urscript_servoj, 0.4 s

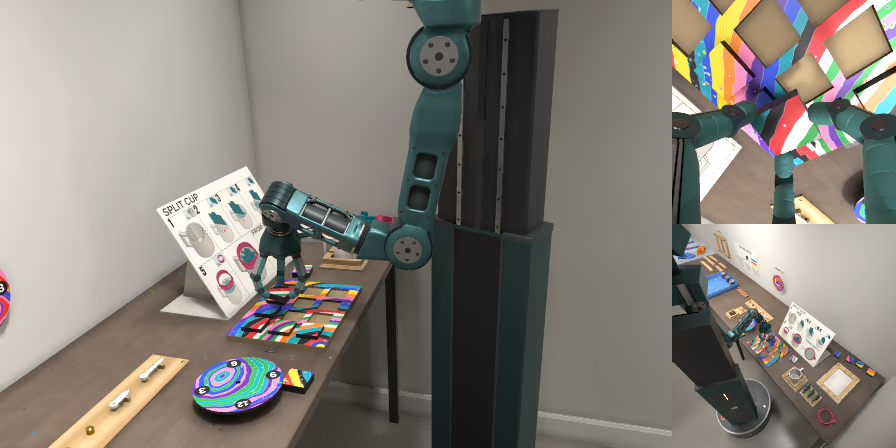R joints 58 3 112 -40 -95 -114, 203 -336 81, 4 -10 -99, 69 73 -5, 50, tips 0 -35 152, 28 16 151, -29 17 152. Torso joints 772. Base. Camera 888 521 602, -68 -66 -33, -68 73 -6
servoj([1.0139, 0.0585, 1.9498, -0.6923, -1.6560, -1.9824])
rq_move(168)
set_thumb([0.000, -0.035, 0.152])
set_index([0.028, 0.016, 0.151])
set_middle([-0.029, 0.017, 0.152])
set_torso([0.772])
set_base([0.000, 0.000, 0.0000])

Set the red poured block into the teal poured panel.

servoj([1.0429, 0.0091, 1.8921, -0.6260, -1.5615, -2.1139])
rq_move(194)
set_thumb([0.000, -0.024, 0.148])
set_index([0.019, 0.009, 0.148])
set_middle([-0.017, 0.004, 0.146])
set_base([0.000, 0.000, 0.0004])
